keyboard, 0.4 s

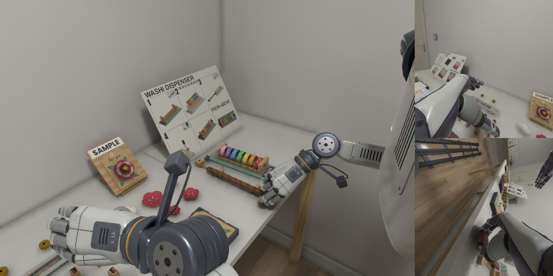R 164 575 640, -46 80 39, -64 0 -76, 22, tips 15 27 124, 23 64 125, 6 64 125, -10 40 62, -21 40 55. L -191 343 340, -34 61 72, 94 30 18, 96, tips 15 12 123, 21 -106 124, 4 -106 125, -13 -107 122, -28 -104 102. Base. Camera 597, -2 50 87, 100 3 0

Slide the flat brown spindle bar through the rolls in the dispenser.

R> d17 r24 s8 x15 ring 0 1 -4 little -1 1 -3
